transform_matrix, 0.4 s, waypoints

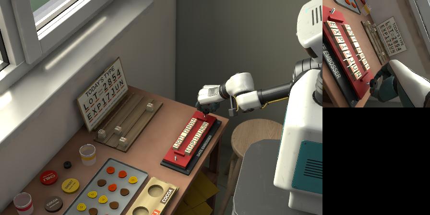R 352 -495 67, 12 -33 -94, 98 17 7, 12, tips 14 28 124, 15 65 125, 6 45 63, -10 43 56, -22 42 51. Base. Camera 101 821 1275, 23 -71 -67, -95 -30 -1
matrix: -0.138 0.983 0.124 0.352 0.929 0.172 -0.326 -0.495 -0.342 0.070 -0.937 0.067; gripper: 0.012; thumb: 0.014 0.028 0.124; index: 0.015 0.065 0.125; middle: 0.006 0.045 0.063; ring: -0.010 0.043 0.056; little: -0.022 0.042 0.051
base: 0.000 0.000 0.000

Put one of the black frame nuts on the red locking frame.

matrix: -0.139 0.983 0.123 0.353 0.930 0.172 -0.326 -0.495 -0.342 0.069 -0.937 0.068; gripper: 0.000; thumb: 0.014 0.035 0.123; index: 0.016 0.058 0.123; ring: -0.010 0.043 0.055; little: -0.022 0.042 0.052
